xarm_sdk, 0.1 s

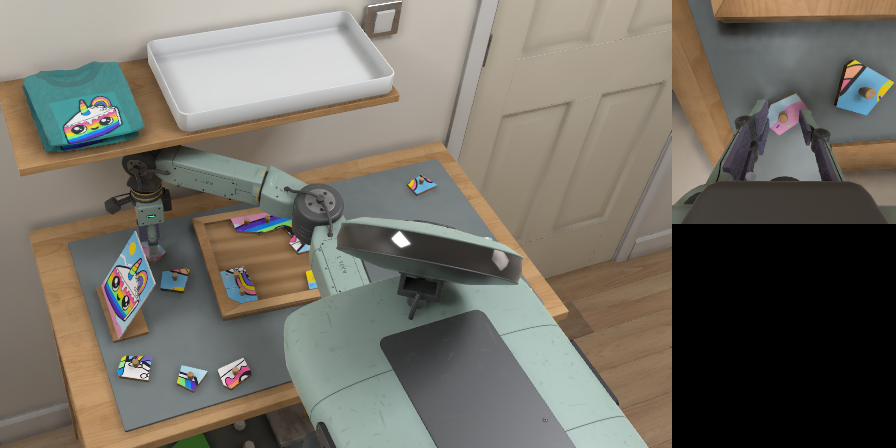R 813 228 38, 0 -1 -100, -99 10 0, 40. Base. Camera -504 512 1463, 62 -34 -71, -40 -91 9
arm.set_servo_cartesian([813.4, 227.7, 37.7, -180.0, -0.4, -95.7])
arm.set_gripper_position(280)
base.move(0.0, 0.0, 0.0)

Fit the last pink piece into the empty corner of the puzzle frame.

arm.set_servo_cartesian([813.9, 226.9, 35.7, -180.0, -0.4, -95.7])
arm.set_gripper_position(47)
